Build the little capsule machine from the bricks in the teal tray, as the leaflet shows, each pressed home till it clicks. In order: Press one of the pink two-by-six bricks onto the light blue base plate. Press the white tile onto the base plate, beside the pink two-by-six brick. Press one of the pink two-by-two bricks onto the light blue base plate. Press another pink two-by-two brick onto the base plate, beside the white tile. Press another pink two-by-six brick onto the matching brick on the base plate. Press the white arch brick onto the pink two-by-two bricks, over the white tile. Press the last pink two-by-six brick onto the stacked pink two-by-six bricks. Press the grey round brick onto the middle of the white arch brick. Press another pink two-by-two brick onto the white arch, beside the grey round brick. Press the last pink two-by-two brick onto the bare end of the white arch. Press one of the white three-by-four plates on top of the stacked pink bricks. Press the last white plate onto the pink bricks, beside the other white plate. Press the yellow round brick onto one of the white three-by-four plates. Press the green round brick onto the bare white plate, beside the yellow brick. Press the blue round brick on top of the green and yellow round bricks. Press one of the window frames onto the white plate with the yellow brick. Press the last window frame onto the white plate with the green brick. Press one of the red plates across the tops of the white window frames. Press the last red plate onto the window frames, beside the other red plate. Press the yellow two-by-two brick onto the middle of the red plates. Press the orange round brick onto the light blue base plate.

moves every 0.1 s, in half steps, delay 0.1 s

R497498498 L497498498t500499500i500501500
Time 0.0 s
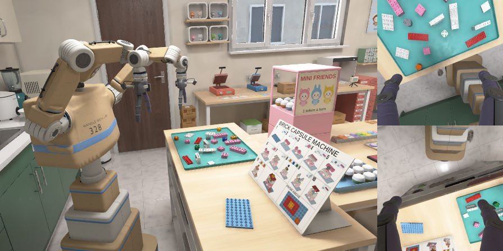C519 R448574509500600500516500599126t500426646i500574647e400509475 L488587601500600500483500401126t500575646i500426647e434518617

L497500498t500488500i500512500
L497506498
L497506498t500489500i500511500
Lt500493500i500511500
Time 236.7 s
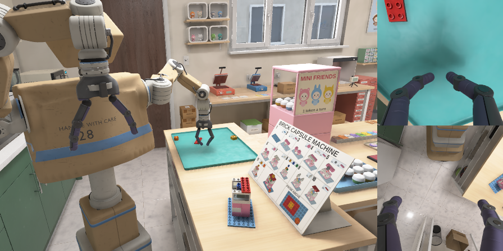C519 R448553390500600500580500560126t500426646i500574647e393490398 L517643583500600500596500473019t500518646i500483646e476536576

B477510500
B467515501
B459519501
B454521501
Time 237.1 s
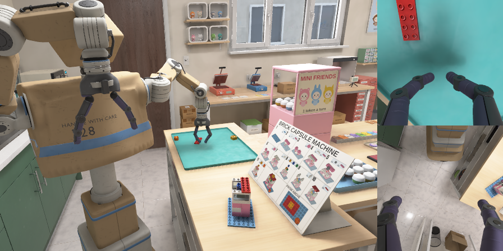C519 R445553406500600500580500560126t500426646i500574647e390490413 L513644598500600500596500473019t500518646i500483646e473536591

B454521501
B457519500
B463517500
B472513501
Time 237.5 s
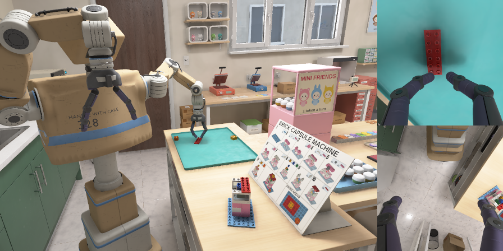C519 R440553426500600500580500561126t500426646i500574647e386490432 L509644618500600499596500473019t500518646i500483646e468536611

B484507501
hold
hold
hold
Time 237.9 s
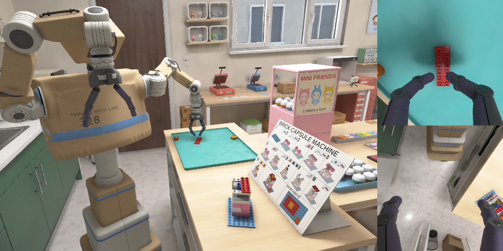C519 R439553429500600500579500561126t500426646i500574647e385490436 L507643622500600500596500474019t500518646i500483646e467536615

hold
hold
L501512503
R496498499 L503526499
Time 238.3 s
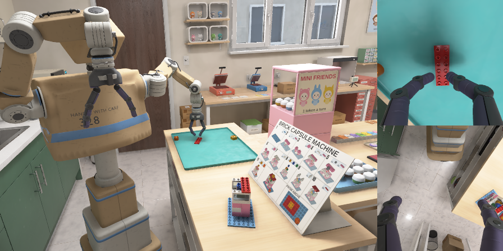C519 R439553430500600500579500561126t500426646i500574647e385490437 L508645623500600499596500474019t500518646i500483646e468537615

L503528499
L503524499t500495500i500505500
L500516500
L497508501t500495500
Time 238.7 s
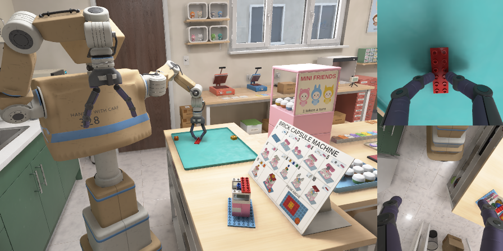C519 R440553429500600500579500561126t500426646i500574647e385490436 L509650623500600499596500474014t500516646i500485647e470541615

L496502499t500495500i500505500
Lt500495500i500505500
Lt500495500i500505500
Lt500494500i500501500
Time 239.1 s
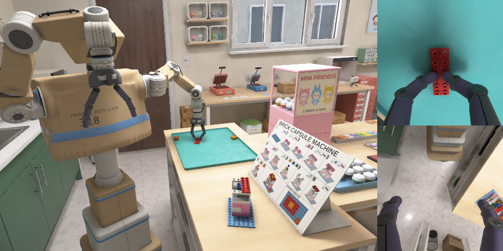C519 R439553429500600500579500561126t500426646i500574647e385490436 L509651623500600500596500474007t500511647i500488648e470541615

Lt500493499
L497500501t500494497i500510496
L496498499t500489494i500519492
L497486498t500485491i500526487
L497474491
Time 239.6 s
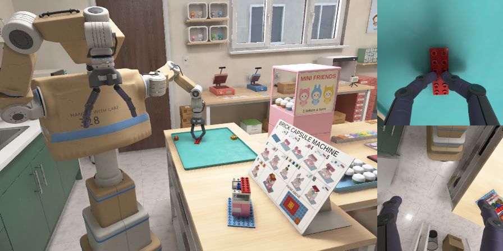C519 R440553429500600500579500561126t500426646i500574647e385490436 L509651622500600500596500473006t500510647i500487648e470541615

L496468463
L498472433
L499480417e520476492
L498486411e525484493
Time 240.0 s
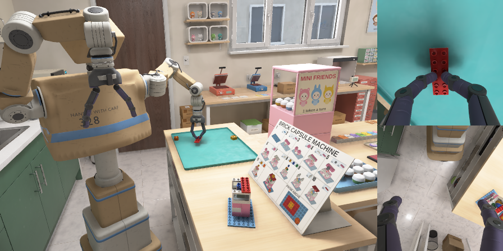C519 R439553429500600500579500561126t500426646i500574647e385490436 L509645612501600500596499474006t500510646i500487648e469537615

L497490406499498502500
L499490407
L498490411
L497490410500498500500
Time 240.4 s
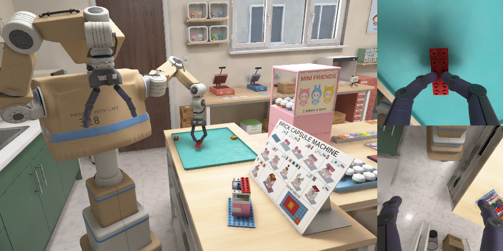C519 R440553429500600500579500561126t500426646i500574647e385490436 L509643592500600500597500474006t500510646i500487648e475535613

L498490408e555518484
L498490408
L499490407497498501500
L498490408
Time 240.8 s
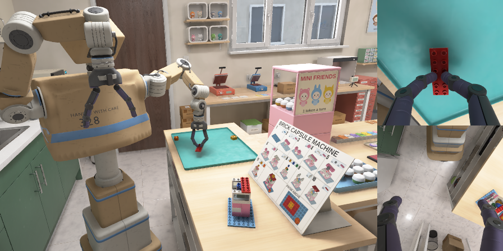C519 R440553429500600500579500561126t500426646i500574647e385490437 L509641572500600500597500475006t500510646i500487648e487538610

L498490408500498500500
L498490408500496500500
L498490408
L498490408
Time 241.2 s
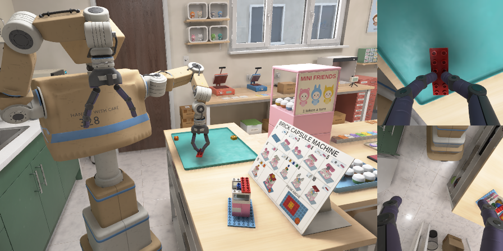C519 R440553429500600500579500561126t500426646i500574647e385490437 L510640552500600500597500477006t500510646i500487648e505543600

L498490408500498500500
L498490408
L499490407500496500500
L501488408e548516399
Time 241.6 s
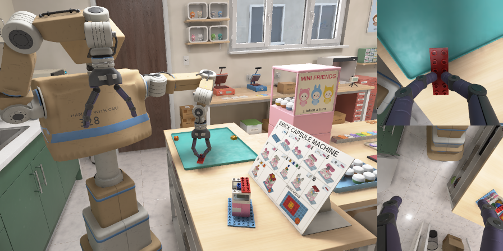C519 R440553429500600500579500561126t500426646i500574647e385490436 L510638532500600500598500479006t500510646i500487648e521551581

L503486407e539500403
L508484408498498499500e529486398
L508484411e522472406
L513480411500498500500e514464410
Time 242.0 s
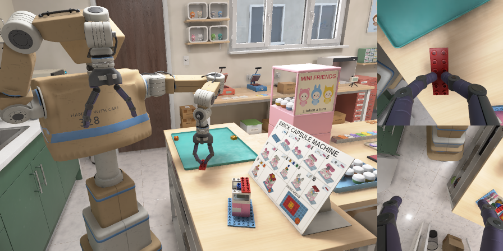C519 R440553429500600500579500561126t500426646i500574647e385490437 L512636509500600500598500481006t500510646i500487648e530550555

L517478412500498500500e506458414
L522478416498498499500e497454420
L525474418498498499500e493458427
L528472417e487462428
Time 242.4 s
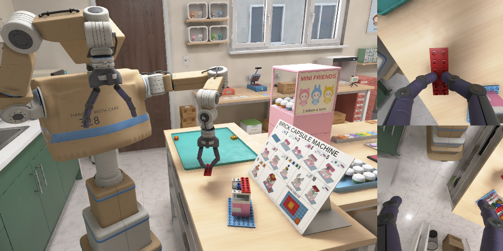C519 R440553429500600500579500561126t500426646i500574647e385490436 L517632492500600500598500482006t500510646i500487648e531543540

L534472419498498499500e483466430
L536470423
L539468423
L539470427498498499500
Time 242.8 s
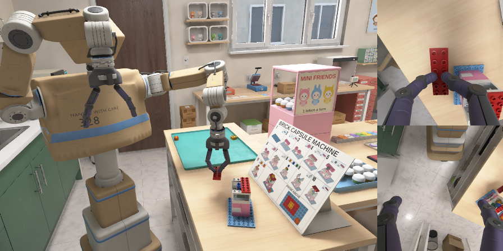C519 R440553429500600500579500561126t500426646i500574647e385490436 L525626474499600500599501483006t500510646i500487648e528535525

L541468426
L540468428
L532476440499498497500
L528486449
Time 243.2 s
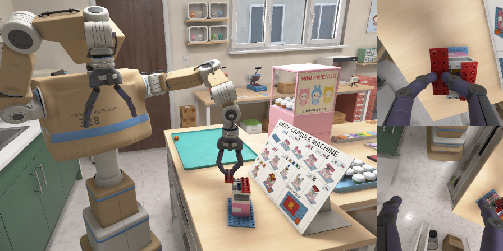C519 R440553429500600500579500561126t500426646i500574647e384490437 L536620457499600500599501484006t500510646i500487648e519534506

L520496465
L512502476
L504504491
hold
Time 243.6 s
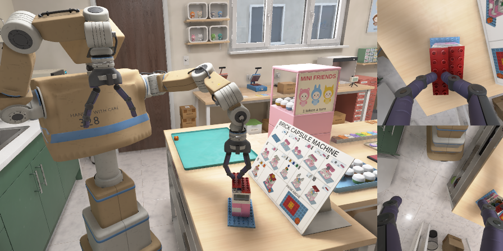C519 R440553429500600500579500561126t500426646i500574647e385490437 L539620451500600500599500485006t500510646i500487648e514536498

L496496502
hold
hold
hold
hold
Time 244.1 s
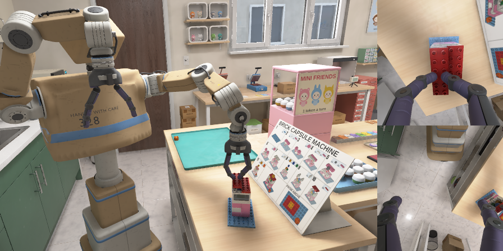C519 R440553429500600500579500561126t500426646i500574647e385490437 L539620451500600500599500485006t500510646i500487648e514536498

L495498504
L493496507
L493496507
hold
hold
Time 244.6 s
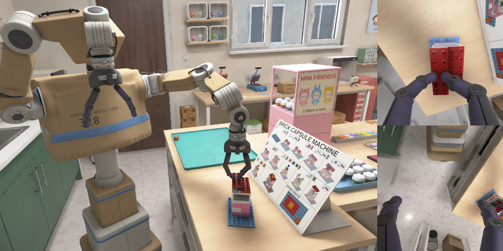C519 R440553429500600500579500561126t500426646i500574647e385490437 L539620451500600500599500485006t500510646i500487648e515536499

L497502501504500505500
L498508499505500506500
L497510498
L494512501
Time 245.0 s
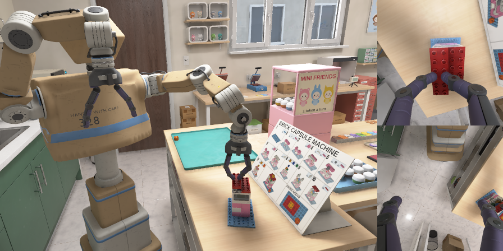C519 R440553429500600500579500561126t500426646i500574647e385490437 L539622451497600502599503485006t500510646i500487648e512538495

L495510504
L495508504
L495516504
L495526504
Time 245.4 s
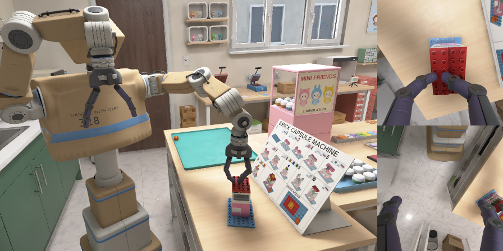C519 R440553429500600500579500561126t500426646i500574647e385490437 L539624451497600502599503485006t500510646i500487648e512540495

L495524504
hold
L496520502
hold
